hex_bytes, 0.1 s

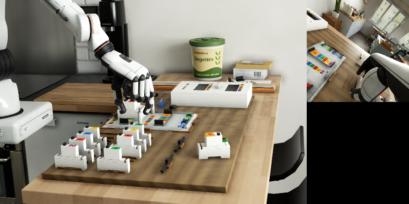R -76 424 1559, 0 100 2, 97 1 -26, 33, tips 21 29 176, 22 105 178, 9 61 105, -14 57 93, -30 56 85. Base. Camera 544, -1 25 97, 100 4 0

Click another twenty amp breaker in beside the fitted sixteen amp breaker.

746848805800800800C21800800800800800800800800800800800800800800800800800800
